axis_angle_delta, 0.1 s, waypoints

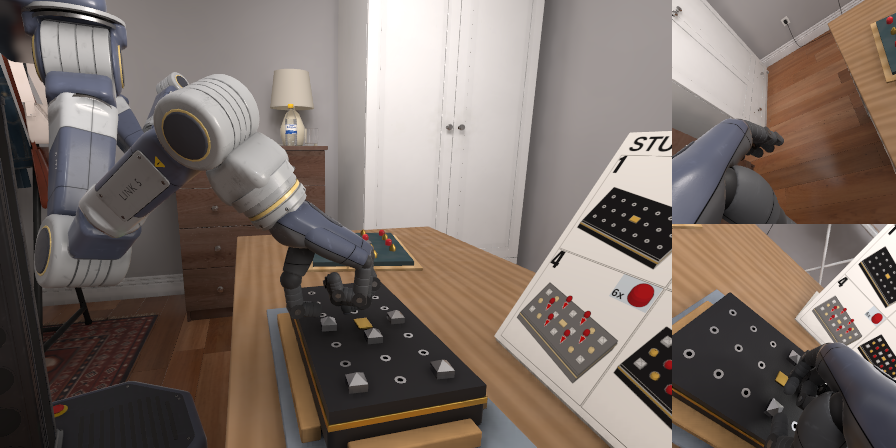R 302 -620 62, 0 0 -100, 96 -27 0, 11, tips 18 29 106, 18 65 108, 6 43 74, -10 41 65, -22 40 58. L 402 175 194, 0 -1 -100, -100 0 0, 96, tips 15 12 123, 21 -106 124, 4 -106 125, -13 -107 122, -28 -104 102. Base. Camera 108 -942 248, 51 83 -21, 85 -52 0

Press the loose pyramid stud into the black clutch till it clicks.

right position: 0.0 0.0 -0.1; gripper: 0.3; thumb: 0.0 0.5 0.0; index: 0.0 -0.5 -0.1; middle: 0.0 0.0 0.0; ring: 0.0 0.0 0.1; little: 0.0 0.0 0.1
left position: 0.0 0.0 0.0; rotation: -0.99 0.13 0.09 0.1
base: 0.0 0.0 0.0
